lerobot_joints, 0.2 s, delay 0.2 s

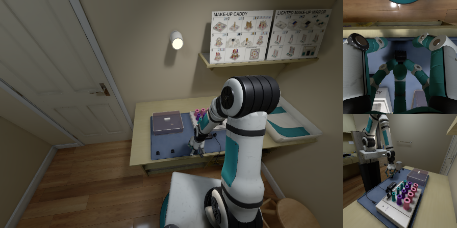R joints -13 30 136 0 13 -38, 409 83 47, 3 1 -100, 62 78 2, 40, tips 0 -49 146, 47 -15 147, 10 10 144, 12 -17 99, -10 -6 144. Torso joints 745. Base. Camera 19 200 868, 64 10 -76, 16 -99 0
{"j1.pos": -13.3, "j2.pos": 29.6, "j3.pos": 135.7, "j4.pos": -0.1, "j5.pos": 12.8, "j6.pos": -38.4, "grip.pos": 25, "thumb_x.pos": 0.0, "thumb_y.pos": -48.8, "thumb_z.pos": 146.5, "index_x.pos": 47.1, "index_y.pos": -15.1, "index_z.pos": 146.8, "middle_x.pos": 9.7, "middle_y.pos": 10.1, "middle_z.pos": 143.8, "ring_x.pos": 12.3, "ring_y.pos": -16.5, "ring_z.pos": 99.3, "little_x.pos": -10.2, "little_y.pos": -5.8, "little_z.pos": 143.7, "t1.pos": 745.5, "forward.pos": 0.0, "left.pos": 0.0, "turn_left.pos": 0.0}

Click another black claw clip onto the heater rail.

{"j1.pos": -12.6, "j2.pos": 26.3, "j3.pos": 135.9, "j4.pos": 0.0, "j5.pos": 15.8, "j6.pos": -39.1, "grip.pos": 16, "thumb_x.pos": 0.0, "thumb_y.pos": -49.1, "thumb_z.pos": 146.5, "index_x.pos": 46.8, "index_y.pos": -14.9, "index_z.pos": 146.7, "middle_x.pos": -1.7, "middle_y.pos": 1.1, "middle_z.pos": 135.1, "ring_x.pos": 12.4, "ring_y.pos": -16.6, "ring_z.pos": 99.0, "little_x.pos": 2.2, "little_y.pos": 1.9, "little_z.pos": 134.7, "t1.pos": 745.5, "forward.pos": 0.0, "left.pos": 0.0, "turn_left.pos": 0.0}
